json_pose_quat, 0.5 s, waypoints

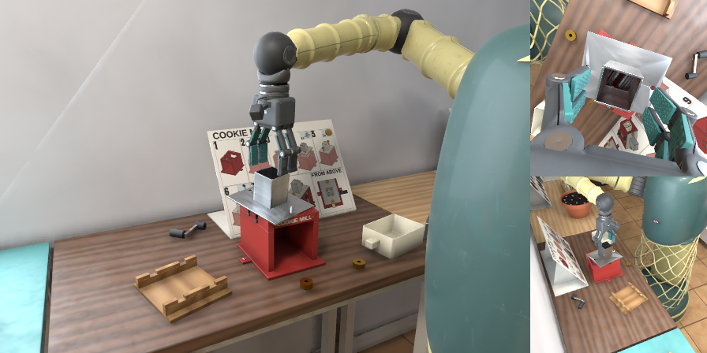R 554 -111 237, 4 -2 -100, 97 -23 5, 80. Base. Camera 116 598 469, 52 -80 -30, -84 -54 -1
{"arm": {"position": [0.554, -0.111, 0.237], "rotation": [0.021, 0.785, 0.618, 0.010], "gripper": 0.080}, "base": [0.000, 0.000, 0.000]}

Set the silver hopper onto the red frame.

{"arm": {"position": [0.553, -0.111, 0.208], "rotation": [0.058, 0.781, 0.621, 0.026]}}
